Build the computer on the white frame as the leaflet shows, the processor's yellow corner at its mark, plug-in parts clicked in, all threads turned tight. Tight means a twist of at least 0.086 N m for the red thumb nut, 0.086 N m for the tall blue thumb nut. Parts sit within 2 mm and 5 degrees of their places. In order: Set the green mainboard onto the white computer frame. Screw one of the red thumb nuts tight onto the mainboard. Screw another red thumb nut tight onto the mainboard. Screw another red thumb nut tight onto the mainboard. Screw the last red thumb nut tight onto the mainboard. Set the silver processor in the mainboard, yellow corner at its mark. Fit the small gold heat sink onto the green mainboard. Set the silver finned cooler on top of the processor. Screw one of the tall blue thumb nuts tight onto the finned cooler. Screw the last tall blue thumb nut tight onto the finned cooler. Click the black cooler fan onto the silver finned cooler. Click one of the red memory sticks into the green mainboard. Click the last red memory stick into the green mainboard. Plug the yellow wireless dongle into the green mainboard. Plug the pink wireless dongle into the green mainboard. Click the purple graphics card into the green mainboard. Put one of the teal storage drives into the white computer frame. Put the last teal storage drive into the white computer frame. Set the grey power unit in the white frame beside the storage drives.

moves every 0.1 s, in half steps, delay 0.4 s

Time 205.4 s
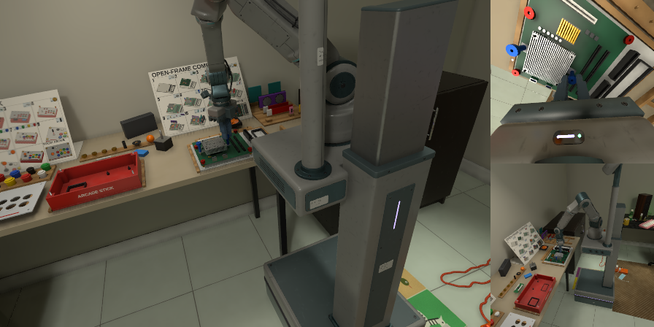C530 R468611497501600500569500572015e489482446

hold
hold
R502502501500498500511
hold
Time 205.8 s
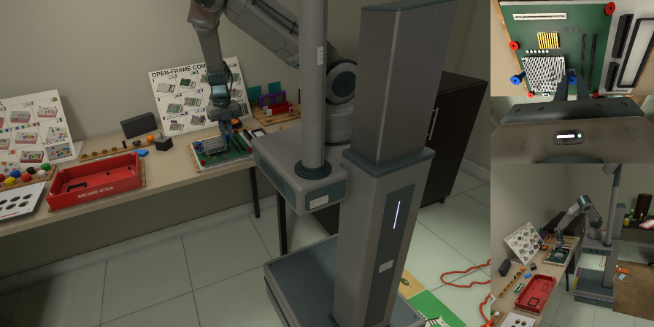C530 R468611497501600500592499538015e485486441

hold
hold
R505504503500492500500
R505502503500454500500
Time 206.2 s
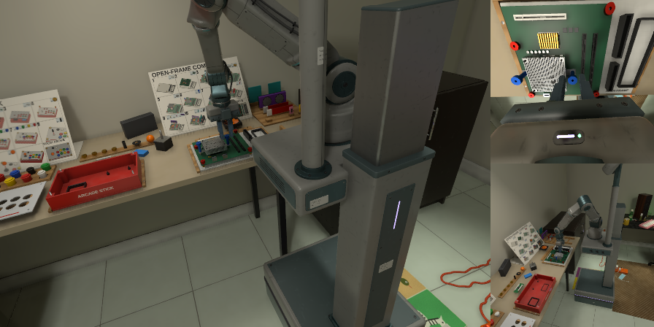C530 R468611497501600500593499538026e485486440

R503500502500412500500
R503500502500390500500
R503502502500388500500
R503502502498388499500
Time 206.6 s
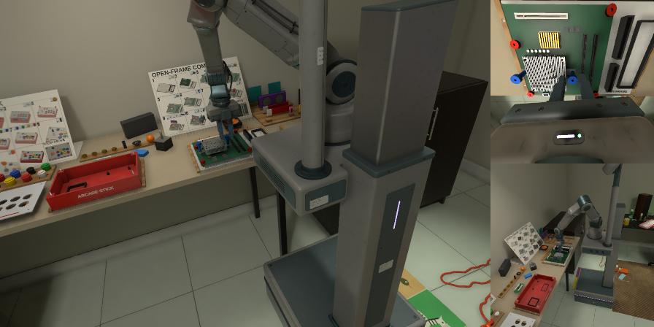C530 R468611497501600501590499543026e485486441

R505502503498386499500
R505502503499386502500
R503502502499388502500
R502500504500388500500
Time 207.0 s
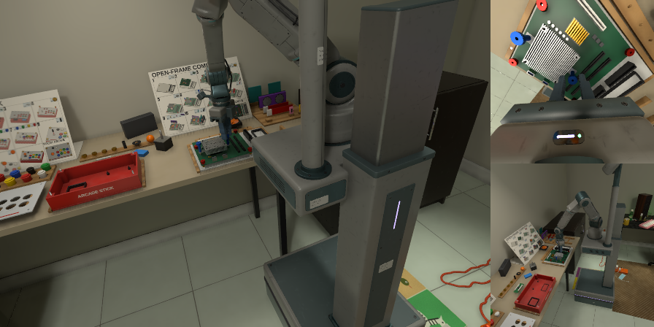C530 R468611497501600501535499594026e490481448

R501502503500386500500
R502502501500386500500
R503502502500388500500
R503502502498388499500e496508514
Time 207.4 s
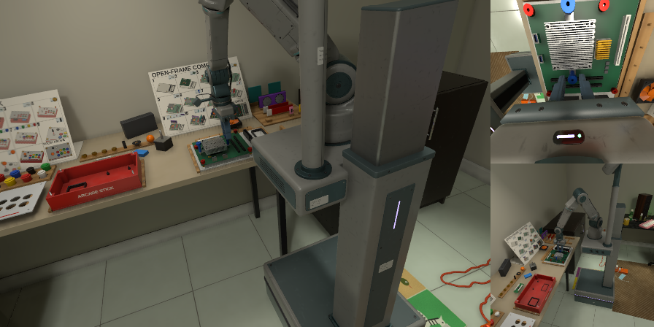C530 R469611497501600500456500590026e495477457

R503502502498388499500
R503504502500386500500
R502502501499386502500
R502502501498388499500
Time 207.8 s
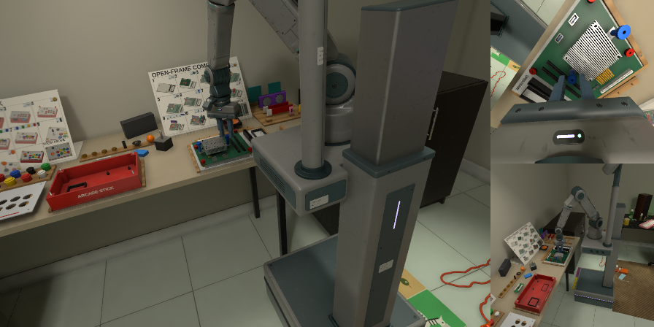C530 R468611497501600501404500530026e500475464

R502502501500388500500
R502502501500388500500
R503502502500388500500
R503502502498388499500
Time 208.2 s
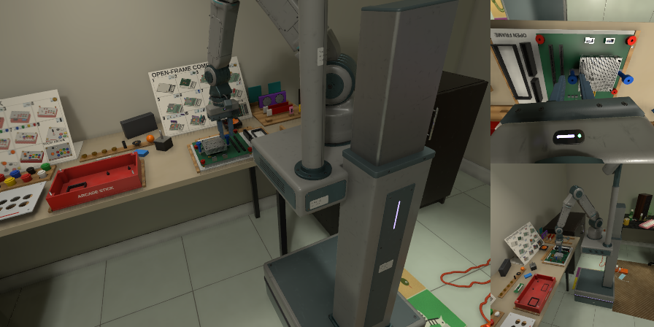C530 R468611497500600500413500450026e505474471

R502502501498386499500
R502502501499386502500
R502502501499388502500
R504502500500388500500
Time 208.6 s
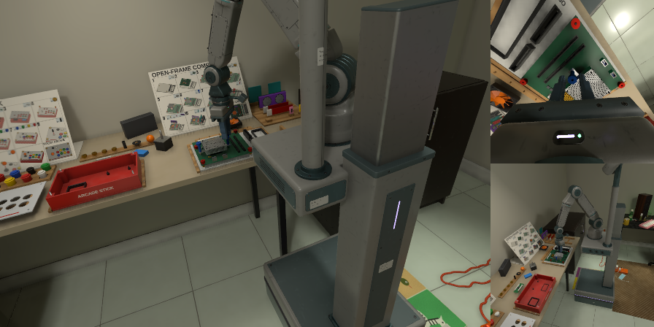C530 R468611497501600500476500403026e509473477

R502502501500388500500
R504502500500388500500e491516523
R503502502500388500500
R504502500500386500500
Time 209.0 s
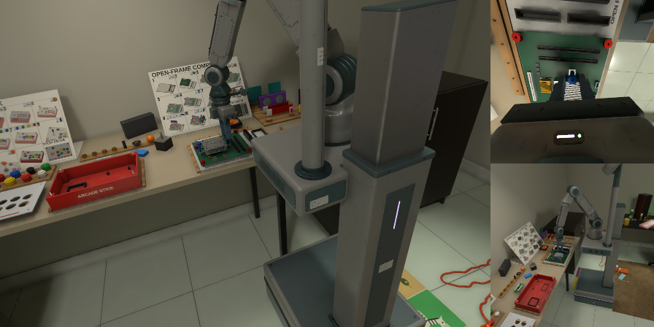C530 R468611497501600499554499416026e513474484

R503502502500386500500
R503502502500388500500
R502500501499388502500
R504500500497388501500
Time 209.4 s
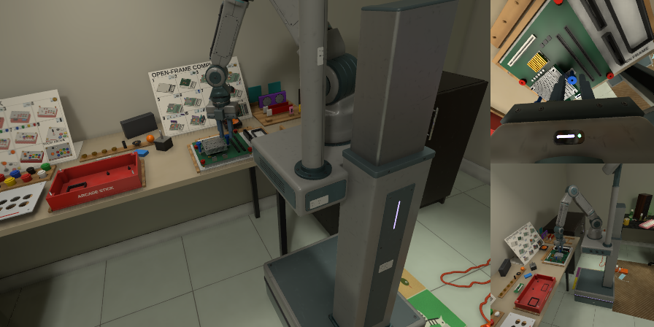C530 R468611497501600500598499482026e516475490

R503502502498386499500
R503504502500386500500
R502504501500394500500e491530530
R503502502499434502500
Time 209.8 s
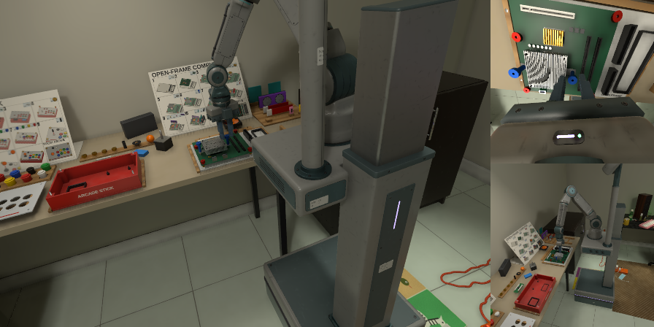C530 R468611497500600500581500559026e521478498

R503500502499474502500
hold
hold
R502502501500502500485
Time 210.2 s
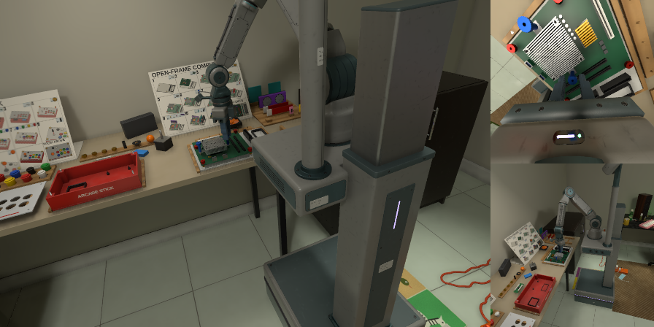C530 R468611497501600500517500599026e526482506

hold
R502502501500500500500
hold
hold
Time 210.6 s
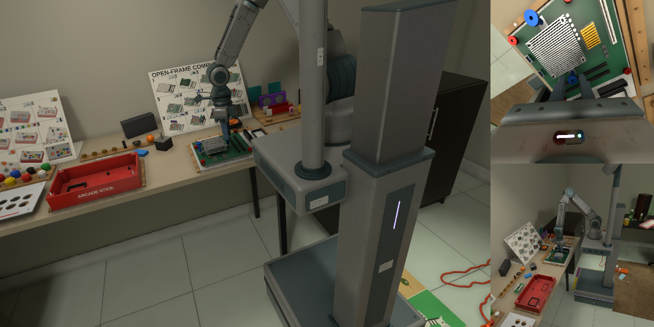C530 R468611497500600499512501599026e527483507

R502502501500500500494
R502502501500508500500
R502502501500546500500
R502502501500586500500
R502502501500608500500
R502502501500612500500
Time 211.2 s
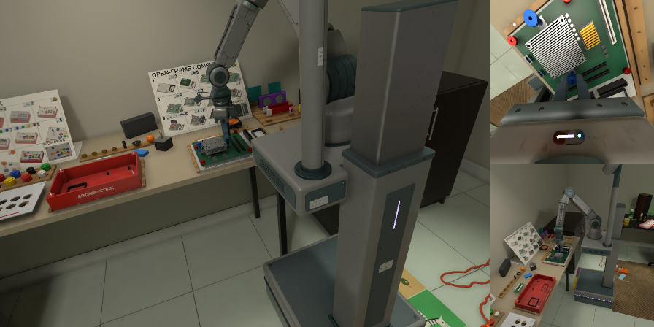C530 R468611497501600500513500599017e527483507

R502502501500614500500
R502502501500614500500
R502502501500614500500
R501502503500612500500
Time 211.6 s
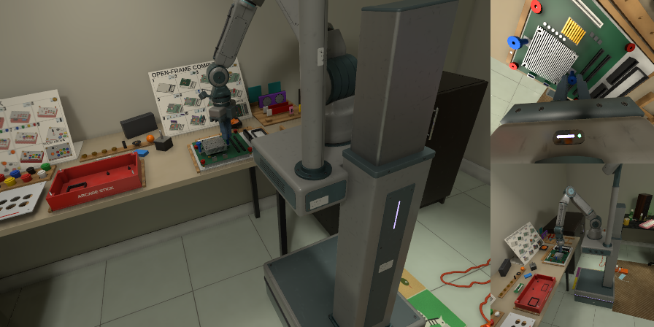C530 R468611497501600499559500580017e524480502

R501502503500612500500
R502502504500614500500
R502502504500614500500
R502502504500612500500
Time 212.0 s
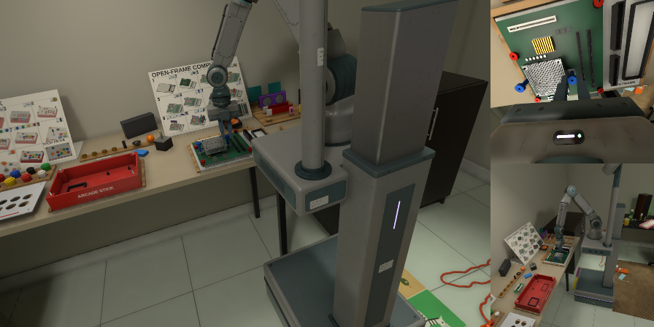C530 R468611497500600499599500512017e519477494

R503502502500612500500
R503502502498612499500
R503502502498614499500
R505502503500614500500e449508453
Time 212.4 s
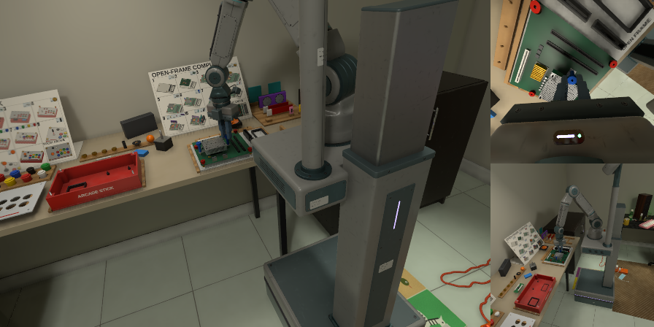C530 R468611497500600499576499436017e515475488

R505502503500612500500
R505502503498612499500
R505502503498612499500
R506502501500614500500
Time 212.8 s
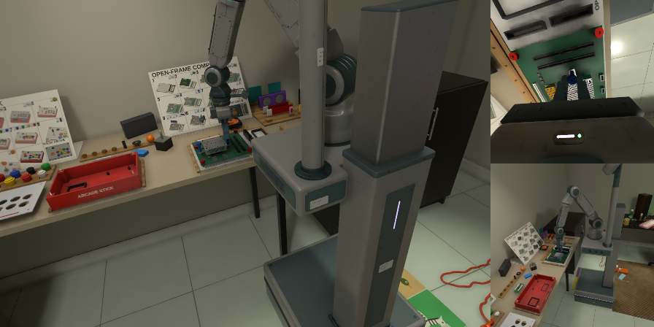C530 R468611497500600499506499400017e511474481

R504502500500614500500
R504502500500612500500
R504502500498612499500
R504502500498612499500
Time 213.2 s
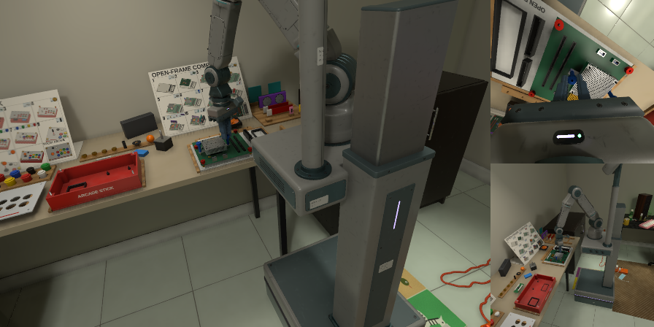C530 R468611497500600499432500427017e506474475

R504502500500612500500
R504502500500612500500
R504502500500614500500
R504502500500614500500
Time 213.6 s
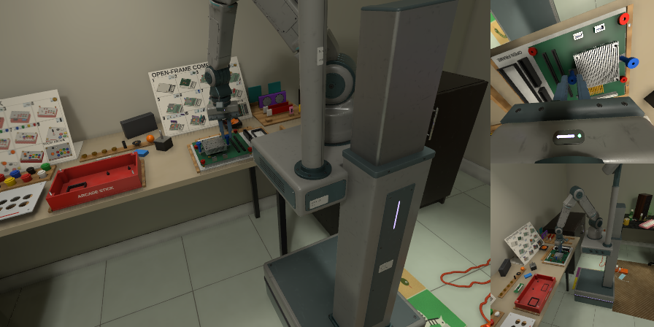C530 R468611498500600500400500500016e502474468

R503502499500614500500
R503502499500612500500e453534434
R502502501500612500500
R502502501500612500500
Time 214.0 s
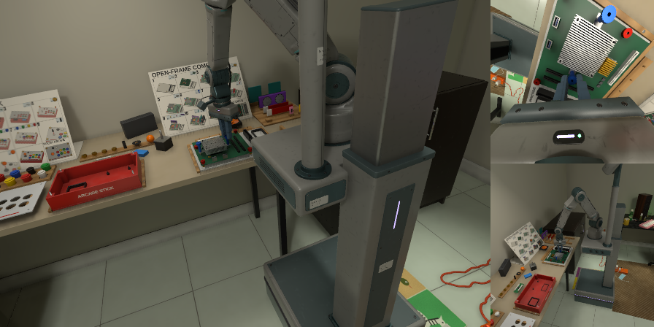C530 R468611497501600500431500573016e497476461

R502502501500614500500
R503502502500614500500
R502502501500612500500
R502502501502604501500
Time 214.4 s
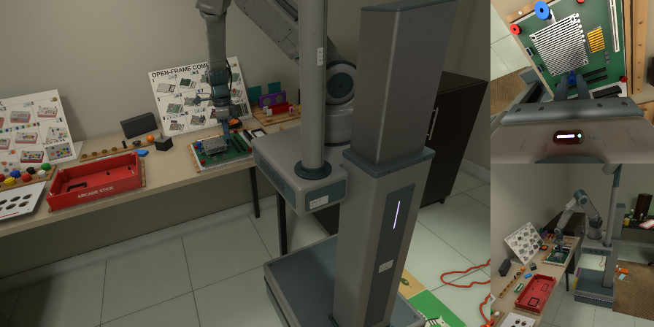C530 R469611497501600500506500600016e492479452

R502502501502568501500
R502502501500528500500
hold
hold
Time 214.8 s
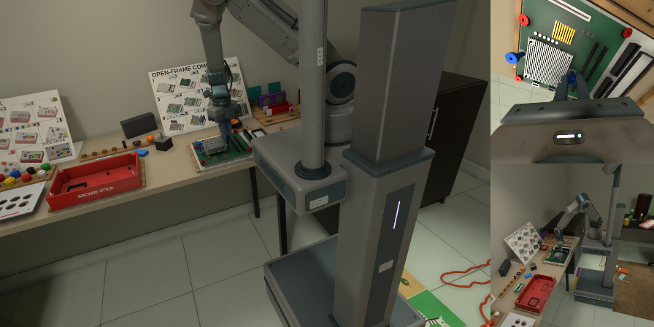C530 R468611497501600500577500564016e487484444

R502502501500498500511
hold
hold
hold
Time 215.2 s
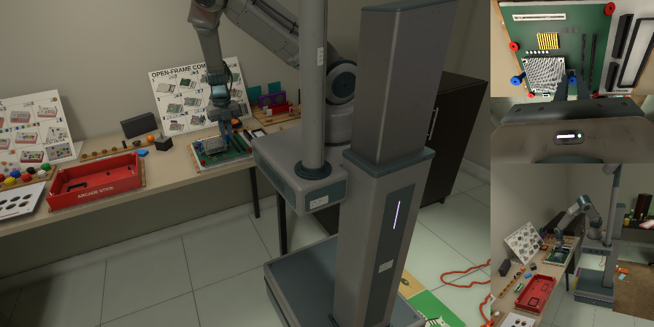C530 R468611497501600500593499538016e485486441

R506502501500492500500e485520479
R506502501500456500500e492510490
R503502502500416500500
R502500504500394500500
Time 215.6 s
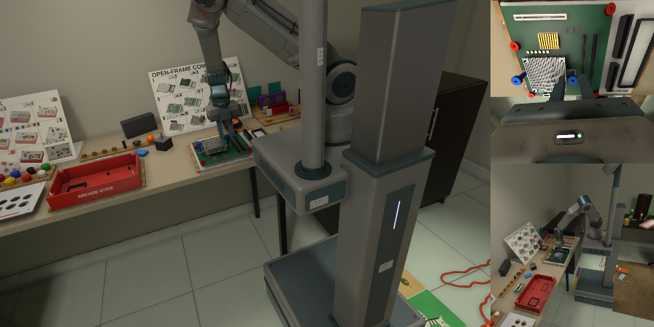C530 R468611497501600500592499538027e485486441

R503500502500390500500
R503502502500390500500
R503502502499392502500
R503502502497392501500
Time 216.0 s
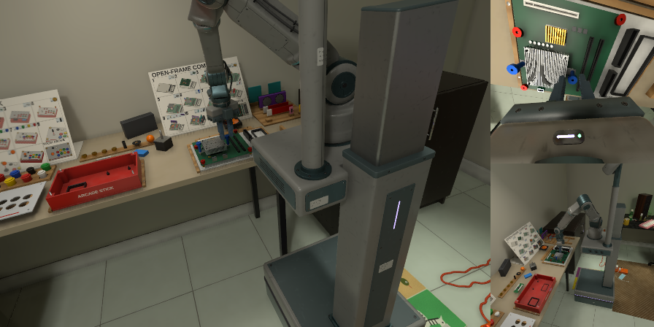C530 R468611497501600500577499564027e487484443

R503502502498390499500
R503502502500390500500
R503502502500392500500
R503502502500392500500
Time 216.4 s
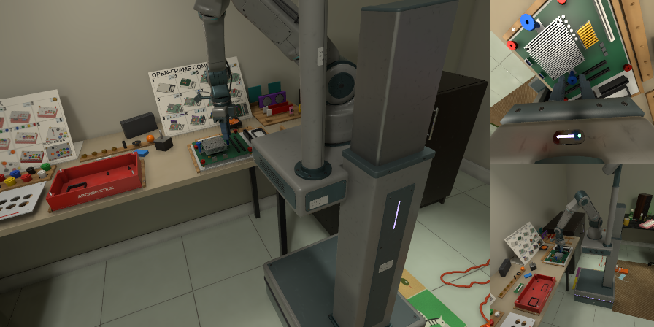C530 R468611497501600501509499600027e492479452

R503502502500392500500
R502502504499392502500
R503502502497390501500
R503502502498390499500
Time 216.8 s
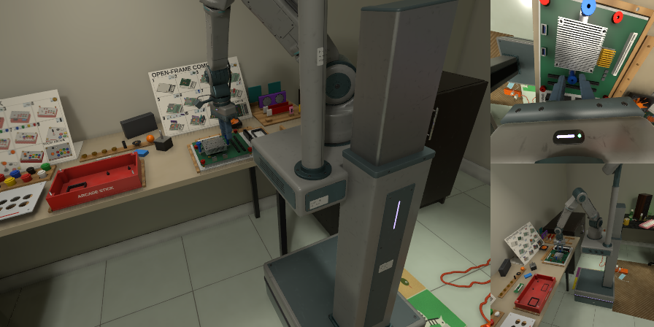C530 R468611497501600500436500577027e497476459

R502502501500392500500e489510510
R502502501500392500500
R502502501500392500500
R502502501500390500500
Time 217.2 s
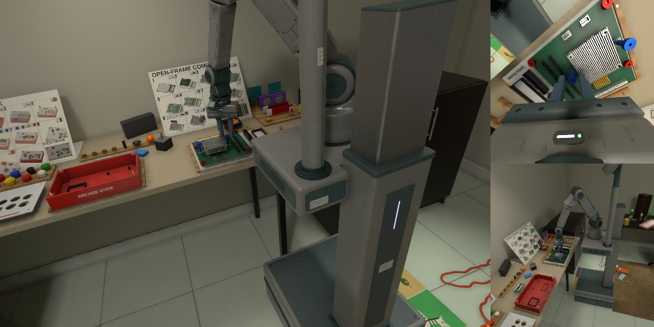C530 R468611498500600500400500509027e502474467

R502502501499392502500
R502502501500392500500
R503502502500392500500
R502504501498390499500
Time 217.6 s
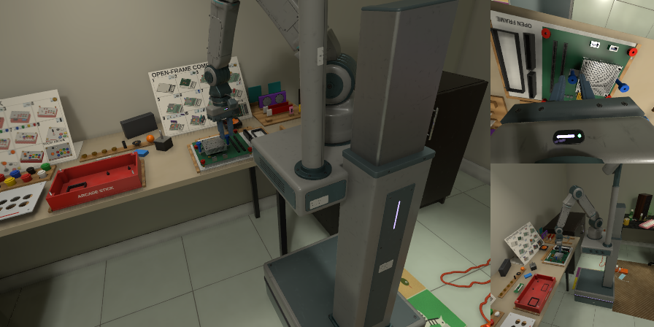C530 R468611497501600500423501436027e505474472

R504504500498392499500
R503502502500392500500
R503502499499392502500
R502502501499392502500
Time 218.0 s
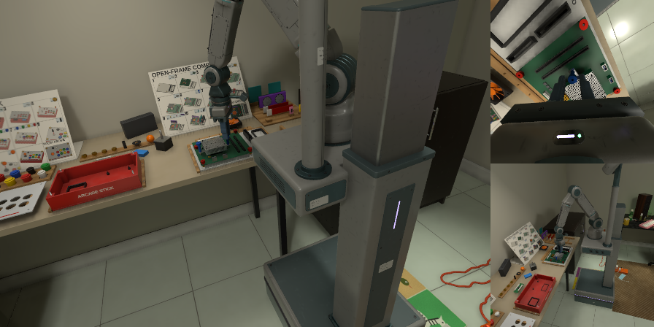C530 R468611497501600500491500400027e509474479

R503502502500392500500
R503502502500390500500
R503502499500390500500
R503502502500392500500
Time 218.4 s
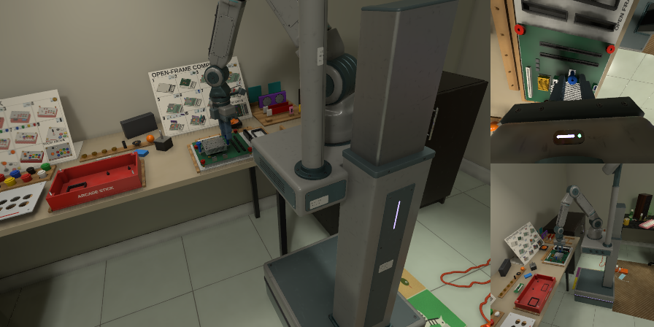C530 R468611497501600500564499423027e513474486

R504502500500400500500e490522524
R503502502499436502500
R502502501499474502500
hold
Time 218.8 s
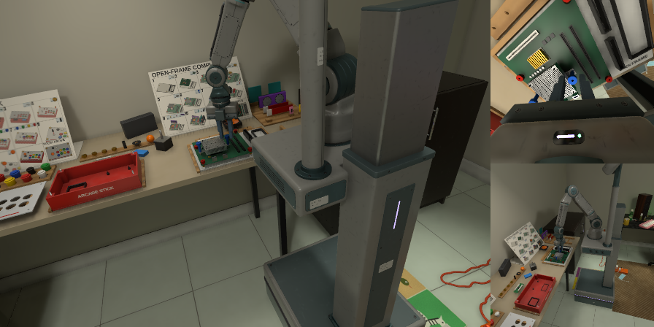C530 R468611497501600500600499491027e518476493

hold
R503500502500502500485
hold
R502500501500500500500
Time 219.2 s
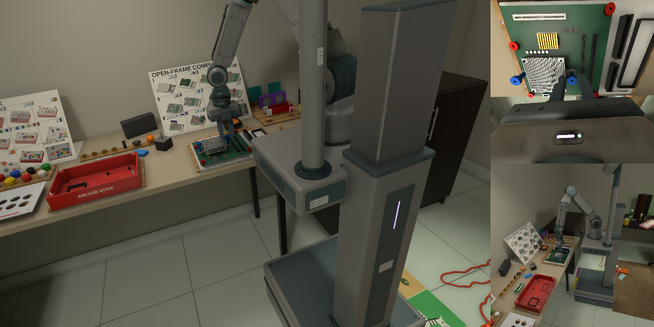C530 R468612497500600500592500539027e520478497

hold
R502500501500500500495
hold
R502500501500508500500
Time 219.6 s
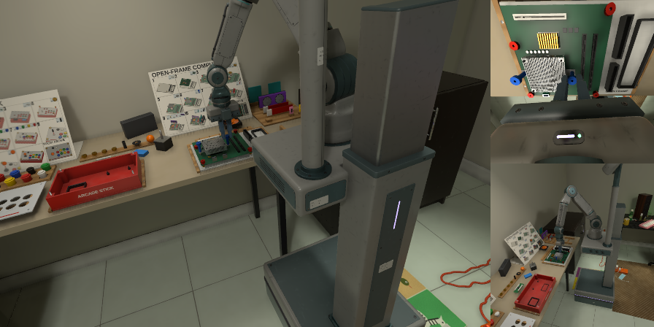C530 R468612497501600500592500539016e520478497

R502500501500544500500
R502500501500582500500
R502500501500604500500
R502500501500608500500
R502500501500610500500
R502500501500610500500
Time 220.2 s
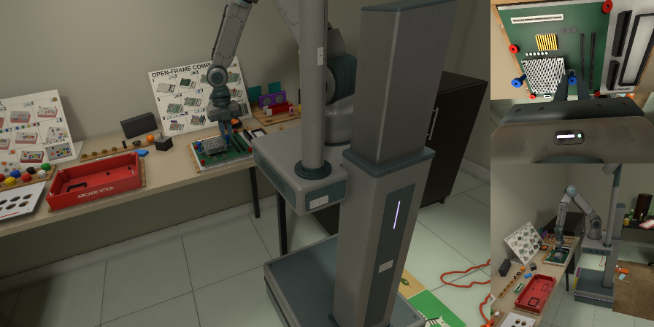C530 R468612497501600500596500527016e519477496

R502500501500610500500
R502500501500608500500
R502500504500608500500
R502500504500608500500
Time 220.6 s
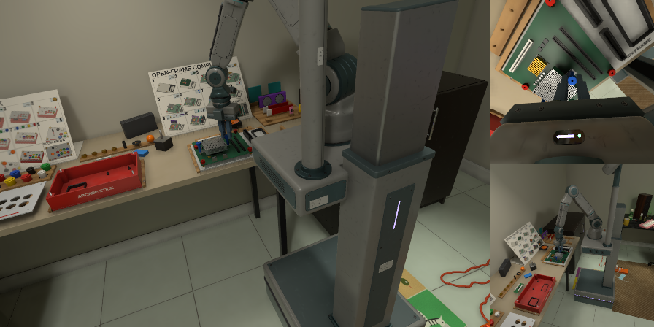C530 R468612497501600500588499453016e515475489

R502500504499610502500e455508454
R503500502499610502500
R503500502500608500500
R503500502500608500500
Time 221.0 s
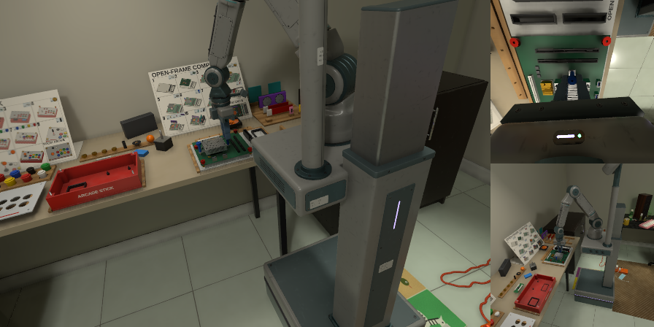C530 R468612497501600500529499404016e511474483

R503500502500608500500
R503500502500608500500
R503500502500608500500
R503500502500610500500
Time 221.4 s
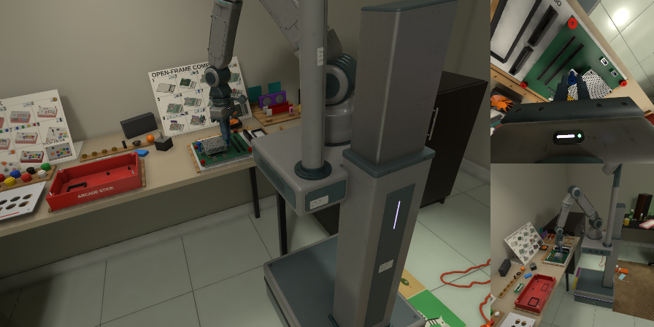C530 R468612497500600500453500412016e507474476

R503500502500610500500
R503500502500608500500
R503500502500608500500
R503500502500608500500
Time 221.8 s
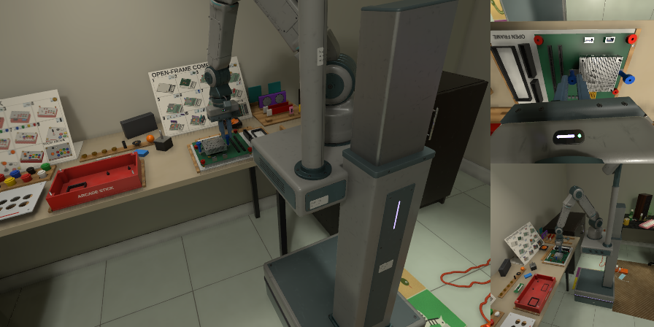C530 R468612497501600500404501471016e503474470

R503500502500610500500
R504500500500610500500
R504500500500610500500
R504500500500610500500
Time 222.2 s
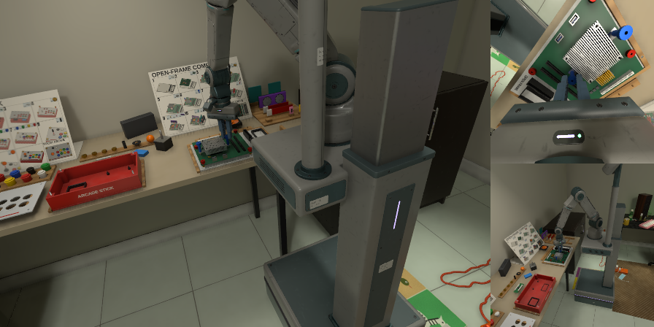C530 R468612497501600500412501547016e499476463

R503500502500610500500
R502502501500610500500e454540433
R502502501500610500500
R502502501502610501500
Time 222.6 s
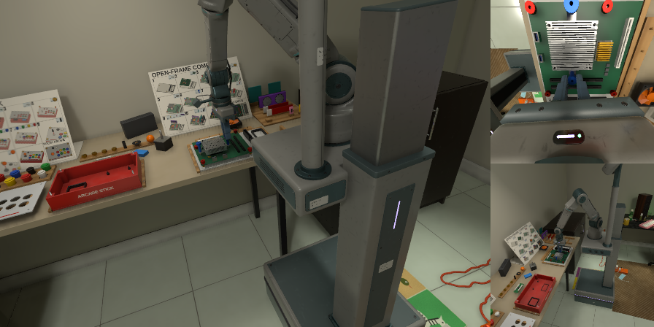C530 R468612497501600500471500596016e494478456

R504502500500610500500
R504504500500604500500
R503504499500568500500
R503504499500528500500
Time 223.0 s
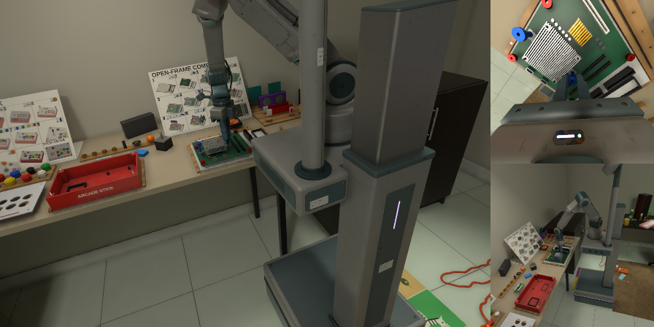C530 R468611497501600500546500589017e489482447

hold
hold
R502504501498500499510
hold
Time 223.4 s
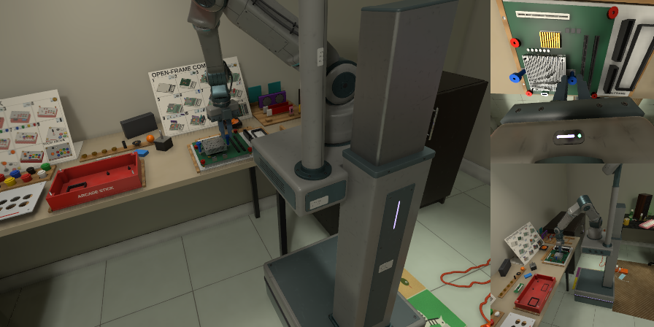C530 R468611497501600501591499541017e485486441

hold
hold
R505500503500496500500
R503492502500484500500
